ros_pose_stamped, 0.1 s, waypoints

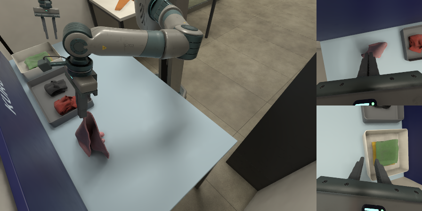R 684 -155 152, 25 24 -94, 97 -4 25, 37. L 620 640 269, 29 7 -95, 21 -98 -1, 2. Base. Camera 546 1077 765, -28 -55 -79, -89 45 0
right_pose: {position: {x: 0.6841, y: -0.1553, z: 0.1524}, orientation: {x: 0.697, y: 0.694, z: 0.178, w: 0.005}}
right_gripper: {position: 0.0371}
left_pose: {position: {x: 0.6196, y: 0.6399, z: 0.2690}, orientation: {x: -0.983, y: -0.103, z: -0.152, w: 0.022}}
left_gripper: {position: 0.0024}
base: {forward: 0.0000, left: 0.0000, turn_left: 0.000}

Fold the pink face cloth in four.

right_pose: {position: {x: 0.6299, y: -0.1274, z: 0.1640}, orientation: {x: 0.740, y: 0.649, z: 0.177, w: 0.002}}
right_gripper: {position: 0.0401}
left_pose: {position: {x: 0.5802, y: 0.6113, z: 0.3263}, orientation: {x: -0.986, y: -0.089, z: -0.137, w: 0.020}}
left_gripper: {position: 0.0023}
base: {forward: -0.0007, left: -0.0002, turn_left: 0.000}
